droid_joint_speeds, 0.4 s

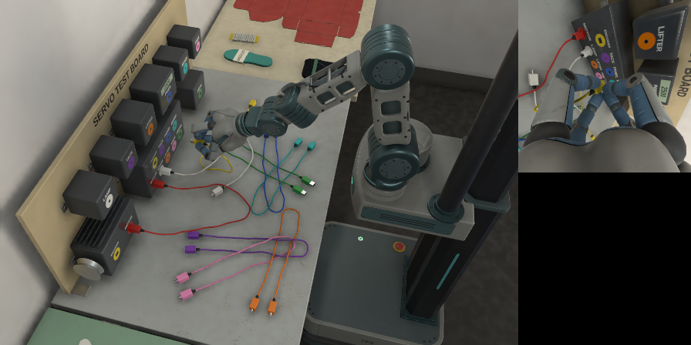R joints -74 65 7 133 16 -11 71, 584 141 1004, 78 -16 -61, 18 -87 45, 11, tips 0 -23 155, 8 0 150, 0 8 150, -15 0 152. Torso joints 589. Base. Camera 223 992 1932, 15 -63 -76, -97 -24 1

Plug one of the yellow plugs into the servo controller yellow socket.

[0.18, -0.03, 0.47, -0.02, -0.52, -0.74, -0.48, 1.00, 0.000, 0.000, 0.000, 0.000, 0.000, 0.000, 0.000, 0.000, 0.000, 0.000, 0.000, 0.000, 0.003, 0.000, 0.000, 0.000]
